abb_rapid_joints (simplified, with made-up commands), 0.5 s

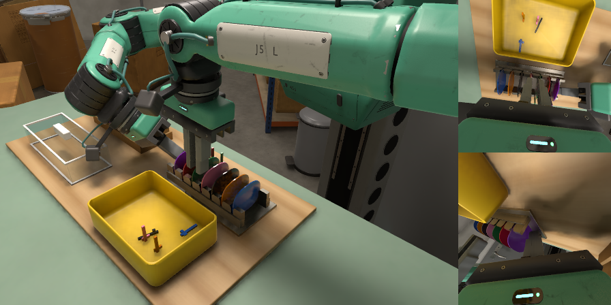R joints 81 28 -85 93 -51 80 -125, 488 5 891, -57 47 -68, -7 -85 -53, 0. L joints 107 34 -99 111 104 -83 87, 515 96 950, 1 -4 -100, 19 -98 4, 12. Torso joints 524. Camera 732 488 1267, -48 -68 -56, -82 58 0
T_ROB_R: MoveAbsJ [81.0,28.0,-85.1,93.1,-51.5,80.0,-125.2], v10, fine, tool0;
T_ROB_R: g_MoveTo 0.0;
T_ROB_L: MoveAbsJ [107.4,33.7,-99.3,110.9,103.5,-83.0,86.5], v10, fine, tool0;
T_ROB_L: g_MoveTo 11.8;
Set_torso [523.6];

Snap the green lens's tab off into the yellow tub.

T_ROB_R: MoveAbsJ [80.7,28.0,-86.4,93.0,-53.1,80.1,-125.1], v20, fine, tool0;
T_ROB_R: g_MoveTo 0.5;
T_ROB_L: MoveAbsJ [109.0,31.7,-98.2,120.7,104.7,-81.1,98.2], v200, fine, tool0;
Set_torso [521.9];
